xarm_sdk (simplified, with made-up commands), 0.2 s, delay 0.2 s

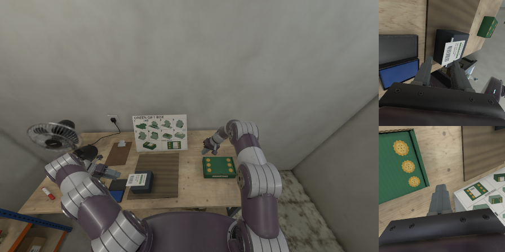R 538 -91 147, 1 45 -89, -3 89 45, 0. L 370 452 127, 2 -74 -67, 1 -67 74, 42. Base. Camera 26 3 882, 73 1 -69, 1 -100 0
right.set_servo_cartesian([537.6, -90.9, 146.7, 153.1, 1.2, -178.7])
right.set_gripper_position(0)
left.set_servo_cartesian([369.8, 451.9, 126.8, 132.3, -0.1, 1.2])
left.set_gripper_position(376)
base.move(0.0, 0.0, 0.0)

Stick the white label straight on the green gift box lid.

right.set_servo_cartesian([538.0, -90.2, 146.5, 153.1, 1.1, -178.6])
left.set_servo_cartesian([366.1, 423.2, 99.1, 132.5, 0.0, 2.7])
